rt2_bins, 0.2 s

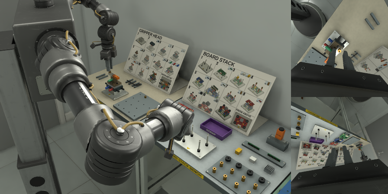R 400 -310 1107, 19 68 -71, -97 26 -1, 21. L 315 423 1014, 0 0 -100, 58 82 0, 22. Base. Camera 97 -1057 1774, 23 81 -54, 96 -29 -1

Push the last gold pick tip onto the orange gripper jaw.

0 128 128 128 128 128 128 206 140 117 140 128 128 128 203 128 128 128
